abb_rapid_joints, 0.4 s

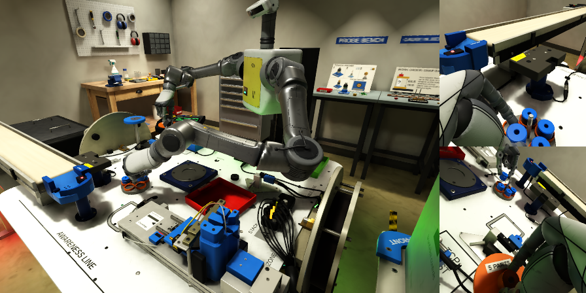R joints 61 54 -63 133 55 -64 40, 530 -50 120, 0 1 -100, 59 81 0, 12, tips 15 31 134, 16 70 135, 7 48 68, -11 47 60. L joints 18 58 -15 110 62 -54 51, 649 347 69, 7 -58 -81, -99 -13 0, 12, tips 15 -31 134, 17 -70 135, 7 -48 68, -11 -46 61. Torso joints 711. Base. Camera 563 1048 450, -24 -88 -40, -97 26 0
T_ROB_R: MoveAbsJ [60.7,53.7,-63.1,133.5,55.3,-64.5,40.0], vmax, fine, tool0;
T_ROB_R: g_MoveTo 11.5;
T_ROB_R: Set_thumb [15.4,31.4,134.0];
T_ROB_R: Set_index [16.2,69.8,135.2];
T_ROB_R: Set_middle [7.4,48.4,67.6];
T_ROB_R: Set_ring [-10.8,46.8,60.4];
T_ROB_L: MoveAbsJ [17.7,57.9,-15.0,110.3,62.3,-53.8,50.7], vmax, fine, tool0;
T_ROB_L: g_MoveTo 12.2;
T_ROB_L: Set_thumb [15.3,-30.5,133.7];
T_ROB_L: Set_index [17.1,-69.8,135.2];
T_ROB_L: Set_middle [7.1,-48.1,68.2];
T_ROB_L: Set_ring [-10.6,-45.8,60.9];
Set_torso [711.0];
Set_base [0.0,0.0,0.0];

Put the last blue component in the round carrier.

T_ROB_R: g_MoveTo 0.0;
T_ROB_R: Set_thumb [17.5,41.5,131.7];
T_ROB_R: Set_index [17.8,58.5,132.1];
T_ROB_R: Set_middle [7.4,48.5,67.6];
T_ROB_R: Set_ring [-10.8,46.9,60.4];
T_ROB_L: MoveAbsJ [17.8,57.8,-15.1,109.8,62.4,-53.6,50.3], vmax, fine, tool0;
T_ROB_L: g_MoveTo 0.0;
T_ROB_L: Set_thumb [16.1,-39.9,131.2];
T_ROB_L: Set_index [18.3,-59.7,132.5];
T_ROB_L: Set_middle [7.1,-48.1,68.1];
T_ROB_L: Set_ring [-10.6,-45.8,60.8];
